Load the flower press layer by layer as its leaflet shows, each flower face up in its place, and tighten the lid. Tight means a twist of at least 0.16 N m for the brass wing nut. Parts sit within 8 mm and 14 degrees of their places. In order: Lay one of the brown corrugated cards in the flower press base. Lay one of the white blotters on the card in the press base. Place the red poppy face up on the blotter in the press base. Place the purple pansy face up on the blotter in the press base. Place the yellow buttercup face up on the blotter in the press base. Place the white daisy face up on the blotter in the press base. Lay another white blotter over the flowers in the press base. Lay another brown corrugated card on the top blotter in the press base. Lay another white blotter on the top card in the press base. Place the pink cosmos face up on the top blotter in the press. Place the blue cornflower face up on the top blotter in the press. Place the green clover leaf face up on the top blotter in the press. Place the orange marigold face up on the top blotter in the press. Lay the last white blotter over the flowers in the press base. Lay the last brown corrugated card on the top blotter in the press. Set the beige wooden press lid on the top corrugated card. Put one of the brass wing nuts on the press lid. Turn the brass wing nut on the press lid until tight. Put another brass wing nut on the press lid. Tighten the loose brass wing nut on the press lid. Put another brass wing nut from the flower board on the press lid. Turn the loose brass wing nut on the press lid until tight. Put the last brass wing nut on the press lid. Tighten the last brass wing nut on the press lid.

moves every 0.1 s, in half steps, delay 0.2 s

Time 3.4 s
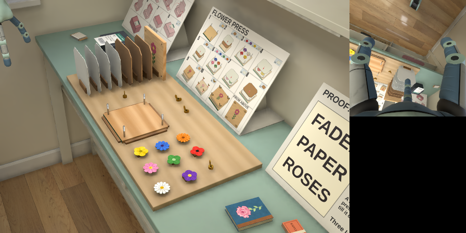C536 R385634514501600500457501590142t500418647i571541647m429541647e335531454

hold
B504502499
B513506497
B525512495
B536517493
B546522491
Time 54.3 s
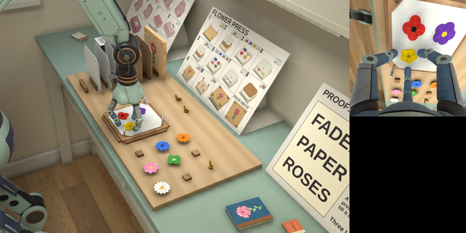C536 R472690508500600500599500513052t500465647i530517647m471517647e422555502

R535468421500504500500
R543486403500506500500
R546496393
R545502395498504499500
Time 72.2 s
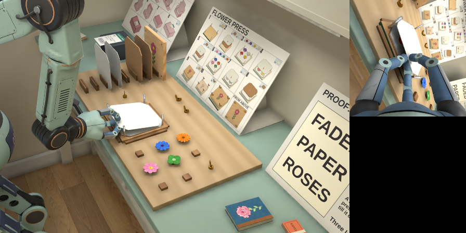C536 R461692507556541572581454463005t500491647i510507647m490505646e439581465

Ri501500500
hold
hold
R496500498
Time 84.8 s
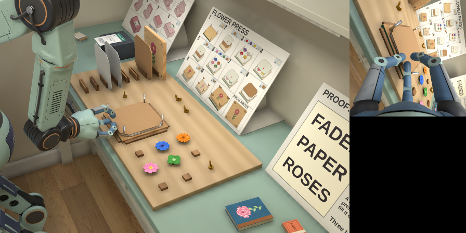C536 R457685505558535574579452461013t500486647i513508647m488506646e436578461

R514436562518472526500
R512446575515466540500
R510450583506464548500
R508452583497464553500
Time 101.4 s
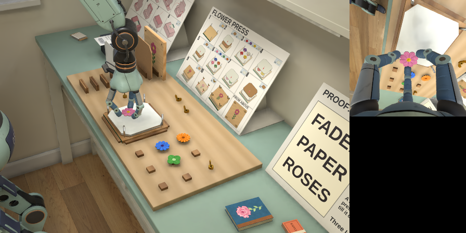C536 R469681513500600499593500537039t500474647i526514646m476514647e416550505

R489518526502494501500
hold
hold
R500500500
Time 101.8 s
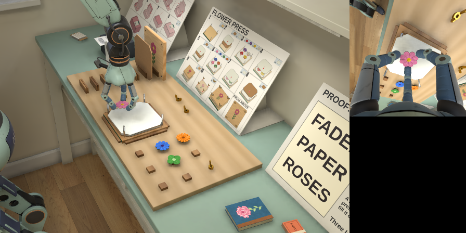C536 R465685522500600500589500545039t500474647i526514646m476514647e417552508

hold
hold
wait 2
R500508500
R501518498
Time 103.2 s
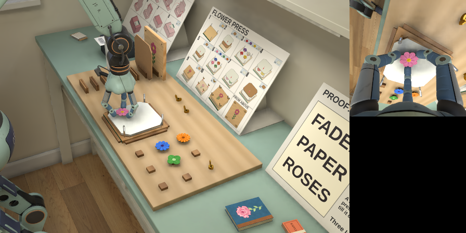C536 R464692522500600500589500545040t500473647i526515647m475514647e421556509

hold
Rt500497500i500499500
Ri499499500
hold
hold
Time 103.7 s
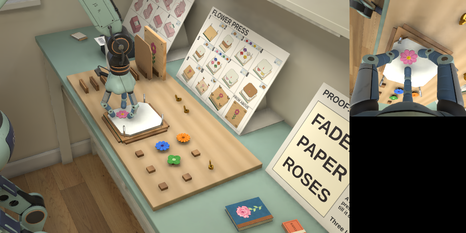C536 R465692522500600500589500545048t500468647i528516646m472516647e421556509

R500492500t500496500i503502500m497502500
R501480498
R510462490t500497500
R521450477
R543460457500498500500
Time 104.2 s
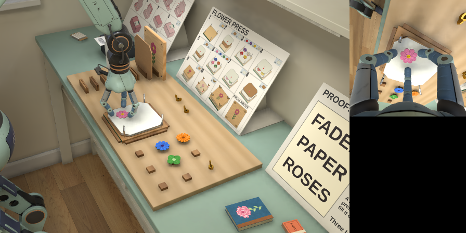C536 R465689522500600500589500545054t500465647i530517646m470517647e418553508

R563476438500496500500
R575490424500496500500
R581498421
R575510422498496499500
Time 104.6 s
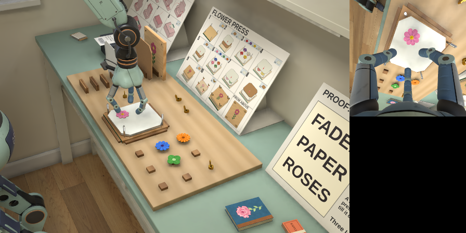C536 R475681511499600500589500546055t500464647i531518647m470518647e421554502

R569518430
R559526441
R550532449501498498500
R534526466
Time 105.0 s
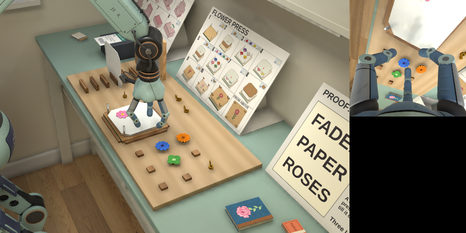C536 R491684495499600500588501548055t500464647i531518647m469518647e430562495

R520516479498498499500
R507508490
hold
R500500500
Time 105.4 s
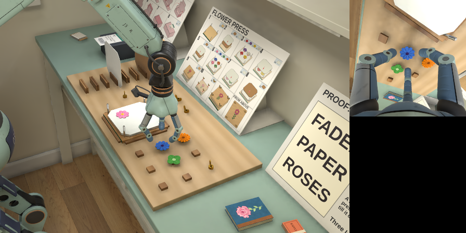C536 R498688488499600500587500549055t500464647i531518647m469518647e434567492

hold
hold
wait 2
R500510500
R500524500
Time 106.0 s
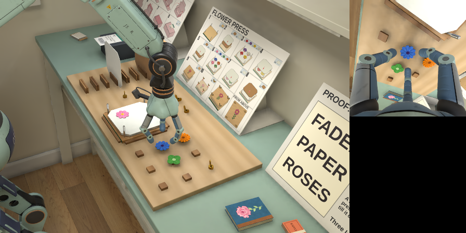C536 R498688488500600500587500549055t500464647i531518647m469518647e434567492

R502534501
R502538501501500498500
R500528500
R498516499
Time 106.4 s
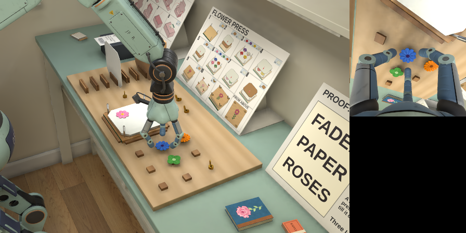C536 R498695488500600500587500549055t500464647i531518647m469518647e437571492

hold
hold
Rt500505500i496498500m505497500
hold
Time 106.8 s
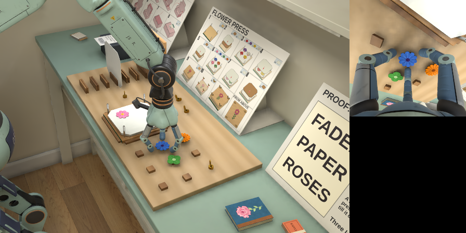C536 R498697488500600500587500549055t500464647i531518647m469518647e438572492

Rt500505500i496498500m505497500
Rt500505500i496498500m505497499
Rt500505500i496498500m505497499
Rt500505500i496498500m505497500
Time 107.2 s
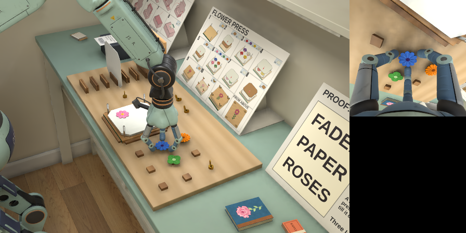C536 R498697488501600500587499549044t500470647i527516646m475515647e438572492

Rt500501500i499499500m501499500
Rt500502499i497498499m503498499
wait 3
R500494500
R500484504
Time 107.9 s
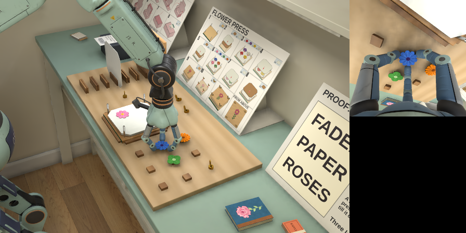C536 R498697488501600500587499549040t500472647i525515647m477513647e438572492

R493464517500496500500
R485448533500492500500
R475442550500488500500
R466444568499484502500
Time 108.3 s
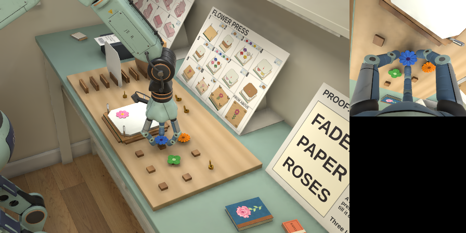C536 R496690492501600500585499552040t500472647i525514647m477513647e434567494

R460460583499480502500
R458480591502478501500
R455494596502478501500
R455500596500478500500
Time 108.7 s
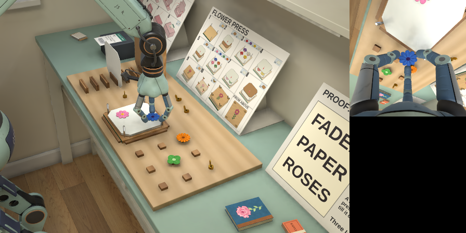C536 R488681509501600500577500564040t500472647i525514647m477513647e426558502

R458508587500478500500
R467516571502482501500
R479520543502490501500
R490518522
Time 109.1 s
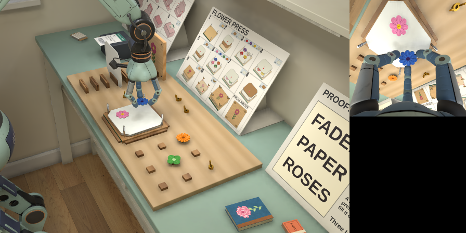C536 R480683527501600500566500575040t500472647i525514647m477513647e422557510

R496510507500498500500
hold
hold
hold
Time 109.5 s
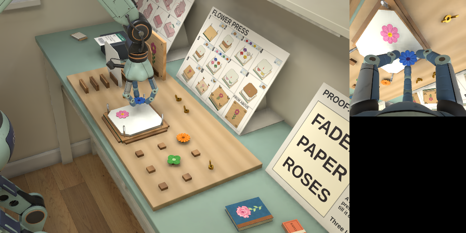C536 R478685530501600500565500576040t500472647i525514647m477513647e423558512

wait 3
R501508498500502500500
R504518497500504500500
R504526497500504500500
R504528497500504500500
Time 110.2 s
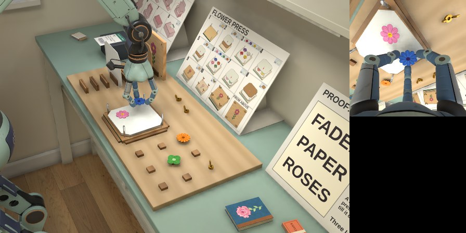C536 R479687530501600500566500575040t500472647i525514647m477513647e424559512

R501520498
R500510500t500501500i497499499m502499499
Ri499500500m501500500
R500502500t500499500i501501500m499501500
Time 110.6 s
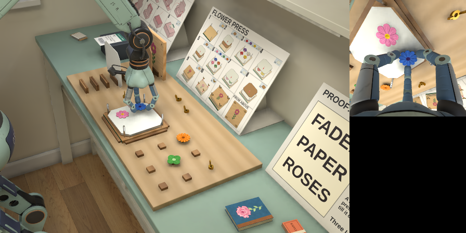C536 R479691530500600500567500574040t500472647i525515647m477513647e426562513

Rt500497500i503502500m497502500
Rt500496500i504502500m497502500
Ri503501500m496502500
Ri501500500
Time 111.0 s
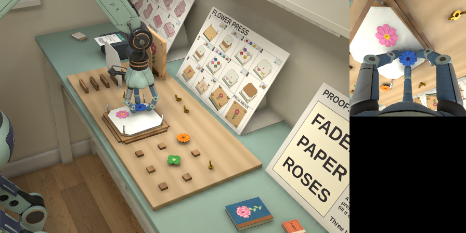C536 R479691530501600500567500574045t500470647i528516647m474515647e426562513

Ri499500500
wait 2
R500490500t500496500i503501500m497501500
R502478496i503501500
R509462482500502500500
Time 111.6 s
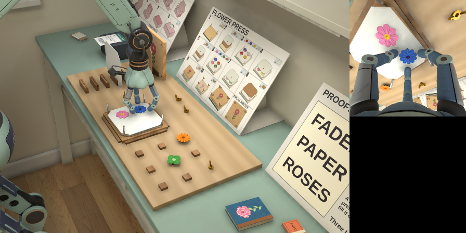C536 R479691530501600500567500574049t500468647i528516647m472516647e426561513

R517452464500504500500
R532462436500508500500
R544478413502512501500
R552492399501514503500
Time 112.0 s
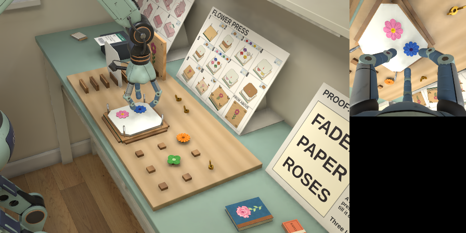C536 R482683524501600500569499573055t500464647i531517647m469517647e424558508

R555500393499514502500
R550506398498514499500
R547510403498514499500
R544516413498512499500
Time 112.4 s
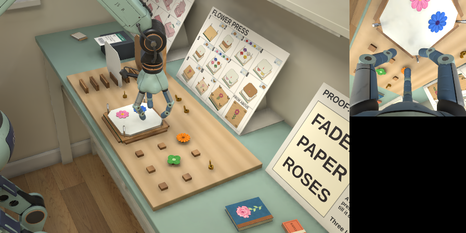C536 R493681502499600501576500565055t500464647i531518647m469517647e429561497

R542522418498510499500
R538524425500510500500
R533524429500510500500
R526518448498508499500
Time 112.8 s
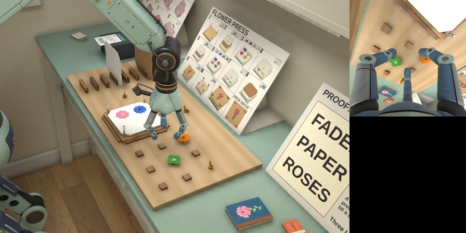C536 R502685483499600500581500558055t500464647i531518647m469517647e436569488

R515512467
R508504486
hold
R500500500
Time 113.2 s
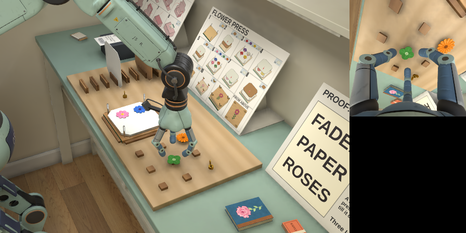C536 R506689473499600500584501554055t500464647i531518647m469517647e439574484

hold
hold
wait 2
R500512500
R500524500501500498500
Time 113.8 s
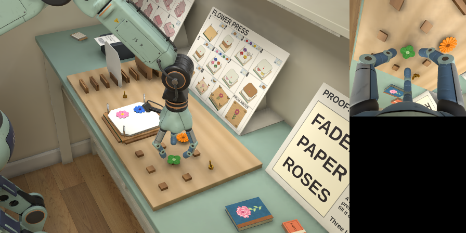C536 R507689472499600500584501554055t500464647i531518647m469517647e439574484

R499534502
R498536499
R500528500
R500516500
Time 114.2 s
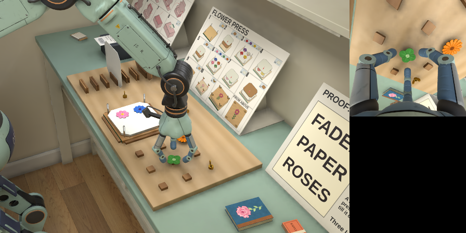C536 R507695472500600500584500554055t500464647i531518647m469517647e441577484

hold
hold
Rt500506500i495497500m505497500
hold
Rt500506500m505497500
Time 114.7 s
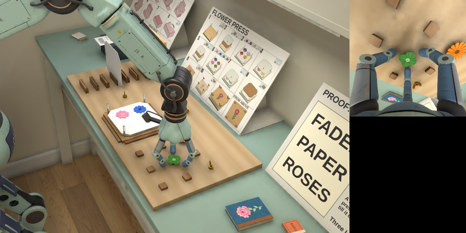C536 R507697472500600500584500554055t500464647i531517647m469517647e441578483

Rt500506500i495497500m506497500
Rt500506500i495497500m506497500
Rt500506500i495497500m506497500
Rt500502499i498499499m503499499
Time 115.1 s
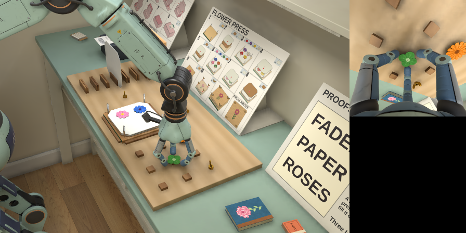C536 R507697472500600500584500554040t500472647i525514647m475514647e441578483

Rt500503498i496498498m504498498
hold
Rm503497498
hold
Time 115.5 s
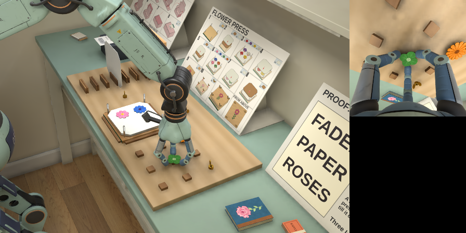C536 R507697472500600500584500554038t500474647i524514647m477514647e441578483

hold
R499494502
R495484504500502500500
R484470517
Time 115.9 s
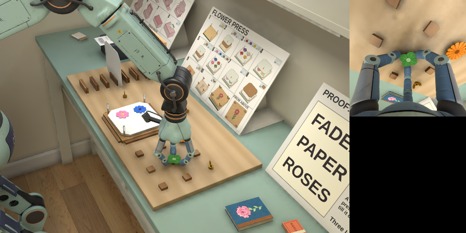C536 R506697472500600500584500554038t500473646i524514647m476513647e441578484

R470458531500504500500
R453450550500508500500
R441450564500510500500
R435458572499508502500
